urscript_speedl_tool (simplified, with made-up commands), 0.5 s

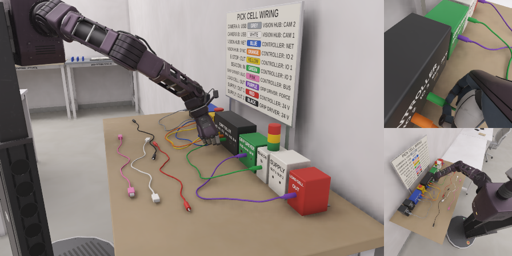R 80 385 1052, 29 83 47, 25 41 -88, 0, tips 14 31 90, 16 46 91, 6 37 55, -8 33 50, -18 33 45. Base. Camera 417, -1 30 95, 100 2 0

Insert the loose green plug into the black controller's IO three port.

speedl(in_tool([0.009, -0.001, 0.005, 0.00, 0.00, 0.00]), a=5)
rq_move(255)
set_thumb([0.000, -0.002, 0.000])
set_index([0.000, 0.004, 0.002])
set_middle([0.000, -0.002, 0.008])
set_ring([0.000, 0.001, 0.006])
set_little([-0.001, 0.000, 0.006])
set_base([0.000, 0.000, 0.000])
